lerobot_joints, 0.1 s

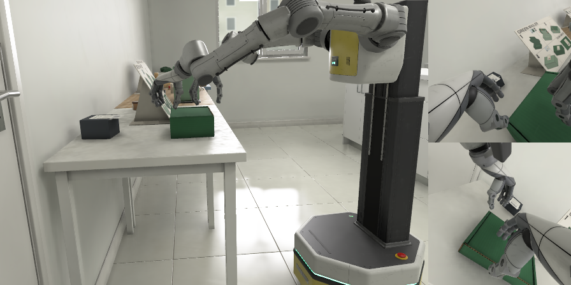R joints 81 30 -79 100 48 -84 94, 688 29 927, -2 0 -100, 100 -7 -2, 66, tips 12 10 134, 25 92 135, 7 92 136, -12 92 131. L joints 90 40 -116 59 -1 18 128, 840 78 931, 5 -33 -94, -84 50 -22, 41, tips 14 -21 134, 25 -78 135, 7 -78 135, -12 -79 132. Torso joints 671. Base. Camera 889 1375 1096, -16 -96 -24, -99 17 -3
{"right_j1.pos": 80.9, "right_j2.pos": 30.4, "right_j3.pos": -79.3, "right_j4.pos": 100.3, "right_j5.pos": 47.6, "right_j6.pos": -84.1, "right_j7.pos": 94.1, "right_grip.pos": 63, "right_thumb_x.pos": 11.9, "right_thumb_y.pos": 10.1, "right_thumb_z.pos": 134.1, "right_index_x.pos": 25.1, "right_index_y.pos": 91.8, "right_index_z.pos": 135.4, "right_middle_x.pos": 6.7, "right_middle_y.pos": 92.0, "right_middle_z.pos": 135.6, "right_ring_x.pos": -11.6, "right_ring_y.pos": 92.2, "right_ring_z.pos": 131.2, "left_j1.pos": 89.9, "left_j2.pos": 40.4, "left_j3.pos": -115.5, "left_j4.pos": 58.8, "left_j5.pos": -0.8, "left_j6.pos": 18.4, "left_j7.pos": 128.1, "left_grip.pos": 39, "left_thumb_x.pos": 13.8, "left_thumb_y.pos": -21.2, "left_thumb_z.pos": 134.0, "left_index_x.pos": 24.8, "left_index_y.pos": -78.1, "left_index_z.pos": 135.0, "left_middle_x.pos": 6.6, "left_middle_y.pos": -77.9, "left_middle_z.pos": 135.3, "left_ring_x.pos": -11.6, "left_ring_y.pos": -78.5, "left_ring_z.pos": 131.5, "t1.pos": 671.4, "forward.pos": 0.0, "left.pos": 0.0, "turn_left.pos": 0.0}

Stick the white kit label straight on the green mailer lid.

{"right_j1.pos": 80.9, "right_j2.pos": 30.4, "right_j3.pos": -79.3, "right_j4.pos": 100.3, "right_j5.pos": 47.6, "right_j6.pos": -84.1, "right_j7.pos": 94.1, "right_grip.pos": 63, "right_thumb_x.pos": 12.3, "right_thumb_y.pos": 10.1, "right_thumb_z.pos": 134.1, "right_index_x.pos": 25.0, "right_index_y.pos": 91.8, "right_index_z.pos": 135.5, "right_middle_x.pos": 6.6, "right_middle_y.pos": 92.2, "right_middle_z.pos": 135.6, "right_ring_x.pos": -11.6, "right_ring_y.pos": 92.4, "right_ring_z.pos": 131.2, "left_j1.pos": 90.5, "left_j2.pos": 40.2, "left_j3.pos": -115.9, "left_j4.pos": 59.2, "left_j5.pos": -1.1, "left_j6.pos": 17.1, "left_j7.pos": 128.6, "left_grip.pos": 32, "left_thumb_x.pos": 14.8, "left_thumb_y.pos": -25.3, "left_thumb_z.pos": 134.0, "left_index_x.pos": 24.8, "left_index_y.pos": -74.1, "left_index_z.pos": 135.0, "left_middle_x.pos": 6.6, "left_middle_y.pos": -74.5, "left_middle_z.pos": 135.3, "left_ring_x.pos": -11.6, "left_ring_y.pos": -75.2, "left_ring_z.pos": 131.6, "t1.pos": 671.4, "forward.pos": 0.0, "left.pos": 0.2, "turn_left.pos": 0.0}
